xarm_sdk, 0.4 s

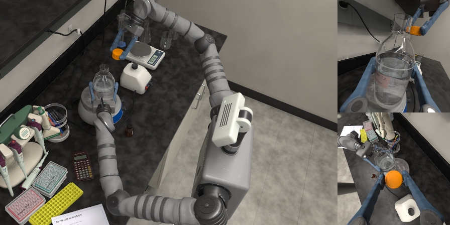R 596 -409 355, 30 49 -82, 85 -53 -1, 52. L 623 -289 237, 33 -94 -5, -94 -34 0, 104. Camera 234 866 1478, 3 -66 -75, -97 -22 15
right.set_servo_cartesian([596.1, -409.4, 354.5, -179.6, -35.3, 57.5])
right.set_gripper_position(353)
left.set_servo_cartesian([622.7, -288.6, 236.9, 177.0, -87.1, -67.4])
left.set_gripper_position(712)

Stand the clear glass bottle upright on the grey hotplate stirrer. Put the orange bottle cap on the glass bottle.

right.set_servo_cartesian([611.0, -438.7, 381.2, -180.5, -35.2, 64.1])
right.set_gripper_position(242)
left.set_servo_cartesian([655.1, -334.3, 227.8, 179.8, -87.2, -69.3])
left.set_gripper_position(583)
